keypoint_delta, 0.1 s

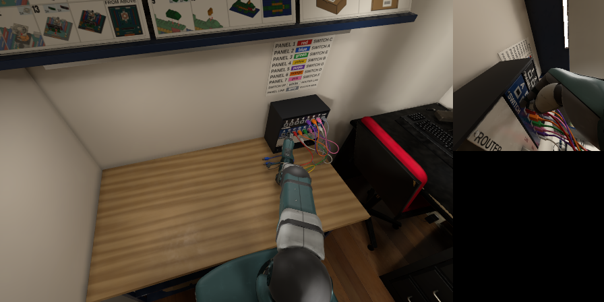R 327 786 800, 29 9 95, 0 -100 10, 0, tips 9 51 120, 19 39 121, 6 43 73. Base. Head -15 49. Camera 1737, 0 75 66, 100 0 0

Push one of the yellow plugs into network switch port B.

R500499498500500500500500500t507491504i498512505m500500501 B500500500
